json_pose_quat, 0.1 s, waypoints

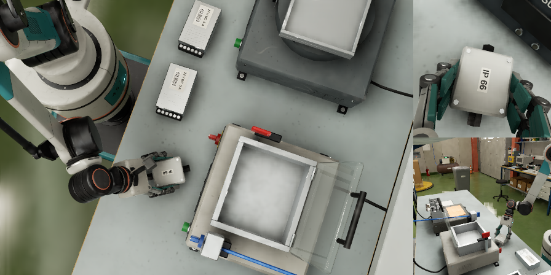R 390 -210 35, 49 30 -82, 53 -85 0, 70. Camera 516 -219 1216, -5 11 -99, 94 33 -1
{"arm": {"position": [0.390, -0.210, 0.035], "rotation": [0.084, -0.917, -0.261, -0.289], "gripper": 0.070}}

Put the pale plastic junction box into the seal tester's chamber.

{"arm": {"position": [0.402, -0.218, 0.107], "gripper": 0.058}}
